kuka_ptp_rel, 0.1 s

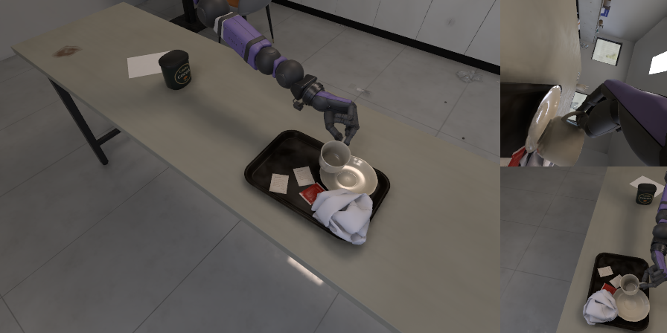R joints 8 16 68 -3 -9 -69, 673 -102 897, 67 -62 -42, 72 69 13, 0, tips 17 44 120, 24 51 120, 6 48 121, -8 29 64, -17 31 57. Torso joints 354. Base. Camera 840 -666 1449, -42 48 -77, 76 65 -1

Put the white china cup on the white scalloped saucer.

PTP_REL {A1 0.37, A2 2.02, A3 -3.61, A4 -1.70, A5 1.18, A6 -1.04}
GRIP(0.2)
